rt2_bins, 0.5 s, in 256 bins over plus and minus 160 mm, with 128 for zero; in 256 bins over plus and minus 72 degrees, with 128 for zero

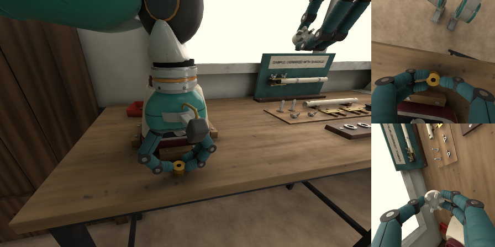R 555 -215 236, 71 4 -71, -71 3 -71, 27, tips 0 -23 145, 12 22 146, -12 22 146. L 389 34 14, 1 -2 -100, -39 92 -2, 17, tips 0 19 129, 12 -14 131, -12 -16 131. Base. Head 4 27. Camera 190 7 206, 89 7 -45, 8 -100 0

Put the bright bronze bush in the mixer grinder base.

0 128 128 128 128 128 128 230 128 127 129 128 128 127 128 128 128 128 128 136 128 128 128 251 128 127 129 128 129 128 128 129 128 128 128 128 128 128
